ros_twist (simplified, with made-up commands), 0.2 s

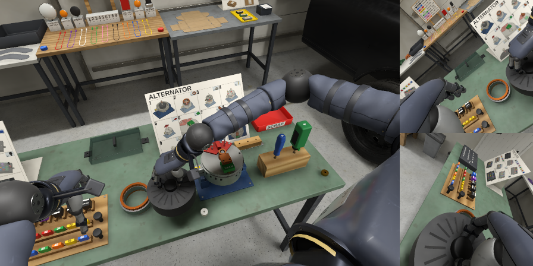R 490 184 167, -1 -1 -100, 54 84 -2, 32, tips 14 25 125, 24 72 125, 6 71 125, -10 43 56, -22 42 51. L 461 401 323, 0 0 -100, -94 34 0, 96, tips 15 12 123, 21 -106 124, 4 -106 125, -13 -107 122, -28 -104 102. Base. Camera 91 310 804, 59 -37 -71, -56 -82 -4

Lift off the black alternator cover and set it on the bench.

right_twist: {linear: {x: 0.000, y: 0.016, z: -0.223}, angular: {x: 0.00, y: 0.00, z: 0.00}}
right_gripper: {position: 0.017}
right_thumb: {thumb_x: 0.000, thumb_y: 0.000, thumb_z: 0.000}
right_index: {index_x: 0.000, index_y: 0.000, index_z: 0.000}
right_middle: {middle_x: 0.000, middle_y: 0.000, middle_z: 0.000}
right_ring: {ring_x: 0.000, ring_y: 0.000, ring_z: 0.000}
right_little: {little_x: 0.000, little_y: 0.000, little_z: 0.000}
left_twist: {linear: {x: 0.000, y: 0.000, z: 0.000}, angular: {x: 0.00, y: 0.00, z: 0.00}}
left_gripper: {position: 0.096}
left_thumb: {thumb_x: 0.000, thumb_y: 0.000, thumb_z: 0.000}
left_index: {index_x: 0.000, index_y: 0.000, index_z: 0.000}
left_middle: {middle_x: 0.000, middle_y: 0.000, middle_z: 0.000}
left_ring: {ring_x: 0.000, ring_y: 0.000, ring_z: 0.000}
left_little: {little_x: 0.000, little_y: 0.000, little_z: 0.000}
cmd_vel: {linear: {x: 0.000, y: 0.000}, angular: {z: 0.00}}
